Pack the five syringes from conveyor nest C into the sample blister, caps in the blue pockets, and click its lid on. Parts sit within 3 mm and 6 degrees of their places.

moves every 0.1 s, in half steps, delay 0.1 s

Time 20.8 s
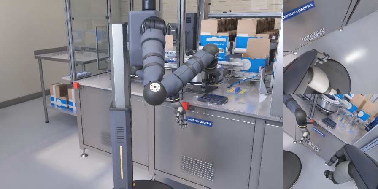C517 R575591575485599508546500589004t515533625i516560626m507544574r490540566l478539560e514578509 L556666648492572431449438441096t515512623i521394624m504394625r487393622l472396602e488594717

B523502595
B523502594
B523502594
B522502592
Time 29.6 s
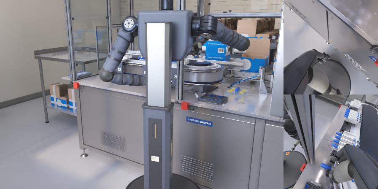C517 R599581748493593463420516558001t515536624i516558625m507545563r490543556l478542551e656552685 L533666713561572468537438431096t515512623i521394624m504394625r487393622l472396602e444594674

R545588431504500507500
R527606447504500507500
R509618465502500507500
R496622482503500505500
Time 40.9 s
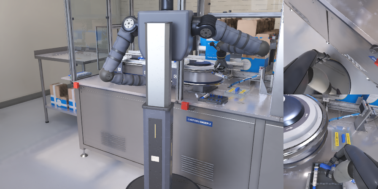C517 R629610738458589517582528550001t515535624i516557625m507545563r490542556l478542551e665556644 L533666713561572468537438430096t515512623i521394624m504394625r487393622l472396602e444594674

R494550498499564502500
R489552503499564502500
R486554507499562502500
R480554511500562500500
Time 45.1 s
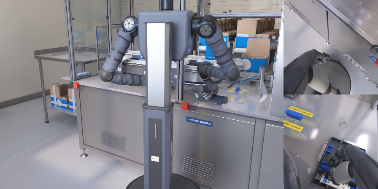C517 R626648741499588547577531444007t515531624i515563625m507544572r490541565l479539559e632593658 L533666713561572468537438431096t515512623i521394624m504394625r487393622l472396602e444594674

R511422490500464500500t500503499i500498499
R516416486500446500500t501506498i501494498m500500498r500500498l500501498e571448465
R516422486498438499500t501500500i500501500m500500501r500500501l500501500e576438463
R515432490498436499500t500502500i500498500m501500500r500500499e568436462
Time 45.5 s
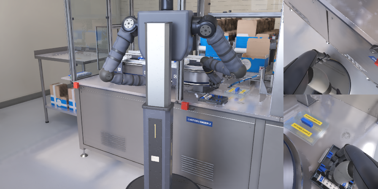C517 R628631739485588544591530471000t515537623i516558624m506544573r490540565l479539558e647583651 L533666713561572468537438431096t515512623i521394624m504394625r487393622l472396602e444594674

R512440493498434499500t500505499i500495499m500500497r500500498l500500498e561434465
R511442497500434500500t500508498i501492498m500500497
R509444498500436500500t499496501i499503501m500500502r500500501l500499501
R506446502501436498500m500500502l500500502
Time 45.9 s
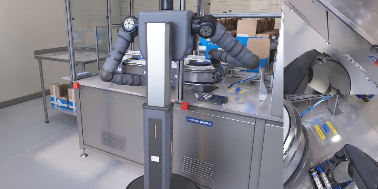C517 R630619737468589533595530511000t516540622i517555623m506544571r490540563l479540557e656572646 L533666713561572468537438431096t515512623i521394624m504394625r487393622l472396602e444594674

R500448506501434498500i499506502m500500502l500500502
R497448510500434500500m500500501l500500501
R492446514500434500500
R485446517501436498500
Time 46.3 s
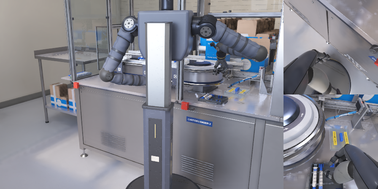C517 R629608737457589514578529555003t514533624i516561625m506543573r490540566l478539559e663560642 L533666713561572468537438430096t515512623i521394624m504394625r487393622l472396602e444594674

R475448522501436498500
R470450527501434498500
R463450531502434501500
R455450536502434501500
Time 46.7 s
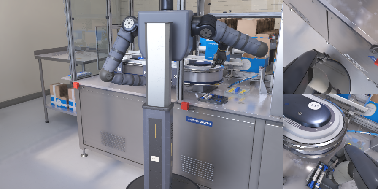C517 R624596741457590493544528586004t514533624i516561625m506543574r490540566l478539560e665556649 L533666713561572468537438430096t515512623i521394624m504394625r487393622l472396602e444594674

R446452539502434499500
R439456542502436499500
R432460546501436498500
R424464550501436498500e462492610
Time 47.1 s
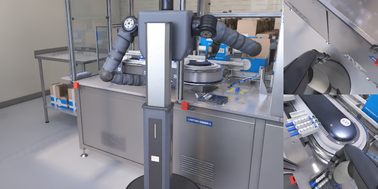C517 R614586749465590475498526596004t514533624i516561625m506543574r490540566l478539560e662557666 L533666713561572468537438430096t515512623i521394624m504394625r487393622l472396602e444594674

R413470555502436501500e448488615
R404476557502436501500e433488617
R393484558502438501500e419486615
R387492559502444501500e409482608
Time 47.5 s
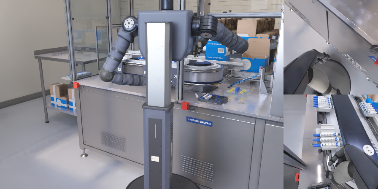C517 R596579760482591462452526584004t514533624i516561625m506543574r490540566l478539560e650555691 L533666713561572468537438431096t515512623i521394624m504394625r487393622l472396602e444594674

R385502556502452501500e404480594
R391512549502462501500
R413522539504474501500
R439530525504486501500
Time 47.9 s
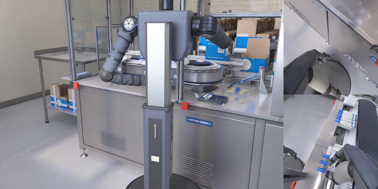C517 R572579772497591458425525561004t514533624i516561625m506543574r490540566l478539560e629551713 L533666713561572468537438431096t515512623i521394624m504394625r487393622l472396602e444594674

R470522513
hold
hold
R502500499500500500500
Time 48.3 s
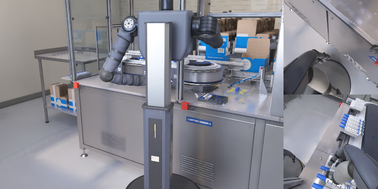C517 R563583776499591459421524556004t514533624i516561625m506543574r490540566l478539560e622551717 L533666713561572468537438431096t515512623i521394624m504394625r487393622l472396602e444594674

hold
R500504500
R500518500
R502534501
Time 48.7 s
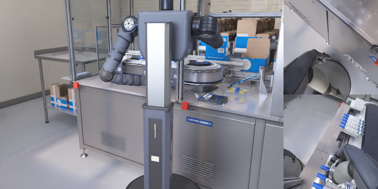C517 R563584776499591459421524556004t514533624i516561625m506543574r490540566l478539560e622551717 L533666713561572468537438431096t515512623i521394624m504394625r487393622l472396602e444594674

R502538501500502500500
R500532500
R500520500
hold
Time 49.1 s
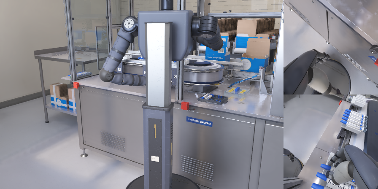C517 R564591776499591459421525556004t514533624i516561625m506543574r490540566l478539560e621555715 L533666713561572468537438431096t515512623i521394624m504394625r487393622l472396602e444594674

hold
Rt501499500
Rt500504500i500496500
hold
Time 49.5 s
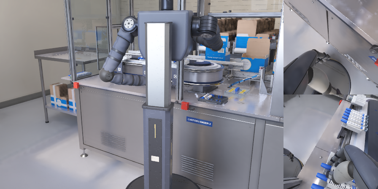C517 R563592776499591459421525556004t515533624i516561625m506543574r490540566l478539560e621555715 L533666713561572468537438431096t515512623i521394624m504394625r487393622l472396602e444594674

Rt500504500i501495500
Rt501502499i501497499
Rt501507497i501493497m500500498r500500499l501500499
Rt501511496i501489496m500500497r500500497l501500497
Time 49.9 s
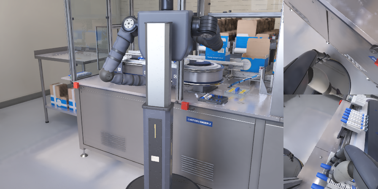C517 R564592776499591459421525556001t515535625i516559626m506543574r490540566l478539560e621555715 L533666713561572468537438431096t515512623i521394624m504394625r487393622l472396602e444594674

Rm500500497
Rt501511497m500500497r500500497
Rm500500497r500500497l501500497
Rm500500497
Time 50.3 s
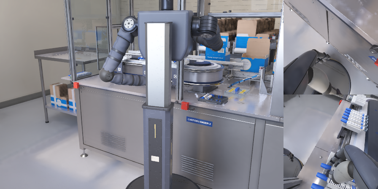C517 R564592776499591459421525556000t515535624i516558625m507544570r490540562l479539557e621555715 L533666713561572468537438431096t515512623i521394624m504394625r487393622l472396602e444594674

Rm500500497r500500497
R500496500i502490496m500500497r500500497l500500498
R500476500
R505454497m500500497r500501498l500501498
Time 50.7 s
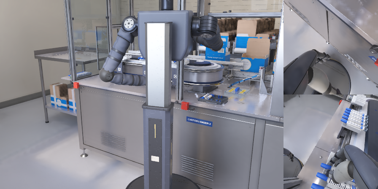C517 R564592776499591459421525556000t515535624i516558625m507544567r491540559l479539554e621555715 L533666713561572468537438431096t515512623i521394624m504394625r487393622l472396602e444594674

R525440486
R547436471
R571456453m500501498r499501499l500501499
R590482435499500502500e582508441
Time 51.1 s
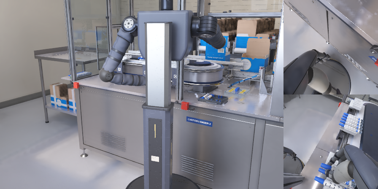C517 R571578772499591459421524557000t515535624i516558625m507544564r491541557l479540552e630551712 L533666713561572468537438431096t515512623i521394624m504394625r487393622l472396602e444594674

R596500427501500504500e586516426
R595506424i501491497r500501499l500501499e580518418
R590514421501498504500e574518410
R585520422503498505500
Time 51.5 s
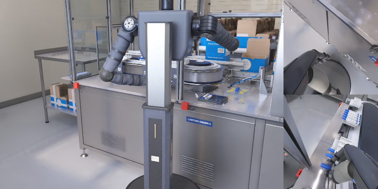C517 R589578758497592460421522557001t515535624i516558625m507545563r490541557l479541551e645554699 L533666713561572468537438431096t515512623i521394624m504394625r487393622l472396602e444594674

R582534420502500507500
R576548419504500507500
R566564425504498507500
R554578430504498509500
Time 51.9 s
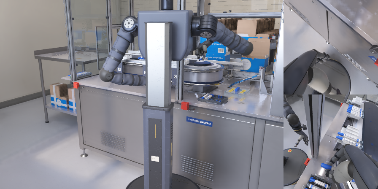C517 R608587739492593464420516558001t515536624i516558625m507545563r490542556l478542551e660559670 L533666713561572468537438431096t515512623i521394624m504394625r487393622l472396602e444594674

R543590441504500509500
R534600451504500507500
R527608462505500505500
R520614472503500505500
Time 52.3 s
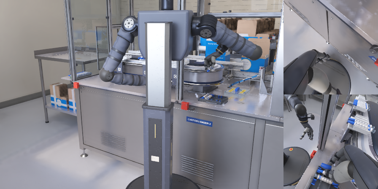C517 R616604727487593467419509557001t515536624i516558625m507545563r490542556l478542551e661562656 L533666713561572468537438430096t515512623i521394624m504394625r487393622l472396602e444594674

R513614481501500502500
R508608488502500501500
R503588495502500501500
R498566499
